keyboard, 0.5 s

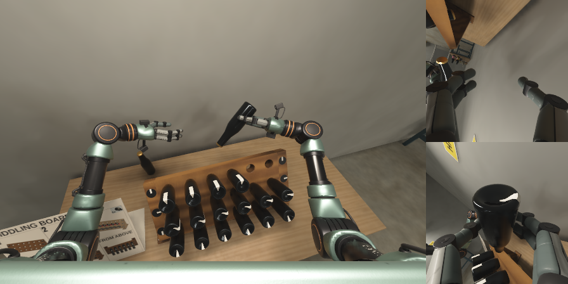R 109 414 440, -96 -3 29, 19 68 71, 47, tips 0 -31 145, 12 32 147, -12 33 147. L -164 482 449, 74 44 51, -64 20 74, 73, tips 0 46 145, 12 -45 147, -12 -45 147. Base. Head 0 52. Camera 862, 0 79 62, 100 0 0

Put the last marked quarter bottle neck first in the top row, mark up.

R> d41 f22 s84 i32 q11 l15 x14 L> a71 f66 w11 k15 q3 j17
